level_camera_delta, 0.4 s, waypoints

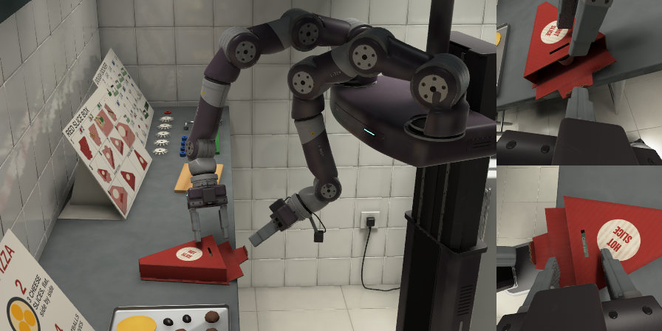R -90 857 1488, 14 84 -53, -97 0 -25, 59. L 20 866 1485, -78 62 -8, 23 41 88, 0. Base. Camera 1824, 0 41 91, 100 0 0

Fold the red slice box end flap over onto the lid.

R450506453500499499481 L507525504449562504501 B500500500
